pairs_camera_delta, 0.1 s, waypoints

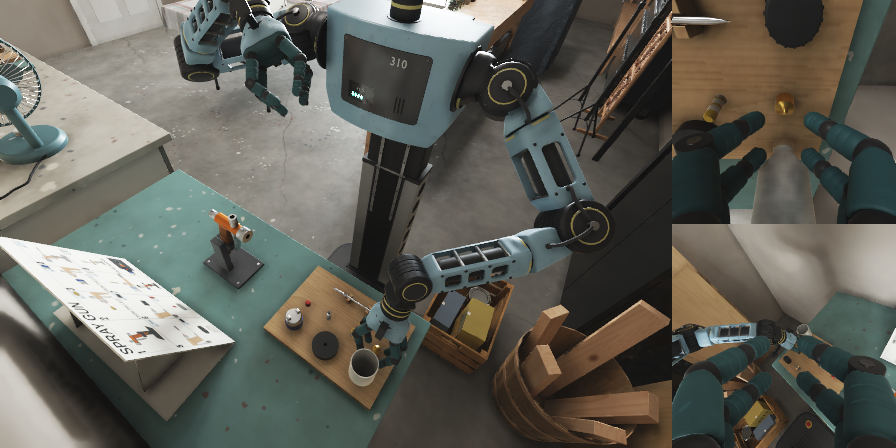R -78 -207 518, 38 92 -9, -91 39 14, 22, tips 19 -19 131, 19 19 131, -19 19 131, -19 -19 131. L 86 277 694, -22 81 55, 82 45 -35, 32, tips 19 24 131, 19 -24 131, -19 -24 131, -19 24 131. Base. Camera 1559, 4 -66 -75

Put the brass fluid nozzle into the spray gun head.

R: position x=+0 y=+0 z=+0 rotation rx=-0.1 ry=+0.0 rz=+0.0 grip=+1 thumb thumb_x=+0 thumb_y=+1 thumb_z=-1 index index_x=+0 index_y=+0 index_z=+0 middle middle_x=+0 middle_y=+0 middle_z=+0 ring ring_x=+0 ring_y=+0 ring_z=+0 | L: position x=-1 y=+15 z=+15 rotation rx=-0.2 ry=+0.5 rz=+0.4 grip=-1 thumb thumb_x=+0 thumb_y=+0 thumb_z=-1 index index_x=+0 index_y=+0 index_z=+0 middle middle_x=+0 middle_y=+0 middle_z=+0 ring ring_x=+0 ring_y=+0 ring_z=+0 | base forward=+1 left=+0 turn_left=+0.0
